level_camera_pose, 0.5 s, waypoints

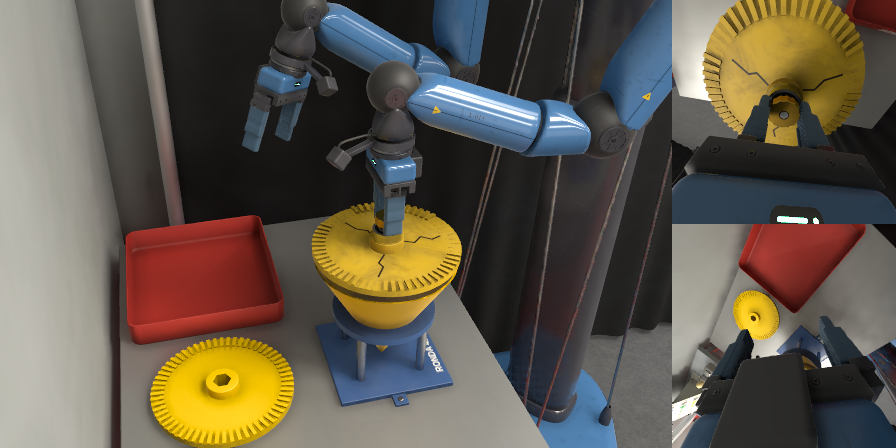R -117 582 1121, -30 95 -12, 45 25 85, 94. L 81 643 956, 0 100 0, -26 0 97, 38. Base. Camera 941, 0 56 83, 100 0 0
R471645530470595488545525585094 L520661489500600500474500597038 B500500500

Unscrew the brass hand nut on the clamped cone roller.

R471646530470595488546525585094 L520661489500600500412500547027
